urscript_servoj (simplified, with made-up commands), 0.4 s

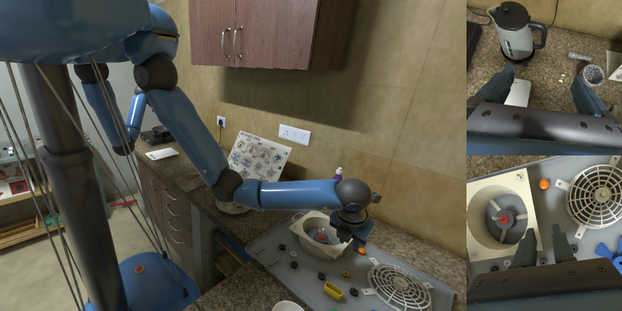R joints 74 31 76 23 -95 122, 319 -746 858, 43 -8 -90, -20 -98 -1, 28. L joints 28 10 134 27 -104 158, 513 339 1021, 70 -12 -71, -16 -99 0, 94. Torso joints 630. Base. Camera -283 -775 1326, 73 57 -39, 63 -78 3
right: servoj([1.2974, 0.5407, 1.3275, 0.4009, -1.6531, 2.1289])
right: rq_move(179)
left: servoj([0.4953, 0.1716, 2.3433, 0.4667, -1.8168, 2.7641])
left: rq_move(0)
set_torso([0.630])
set_base([0.000, 0.000, 0.0000])

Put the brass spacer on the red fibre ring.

right: servoj([1.3481, 0.5439, 1.1277, 0.4777, -1.4664, 1.9685])
set_base([0.000, 0.000, 0.0001])
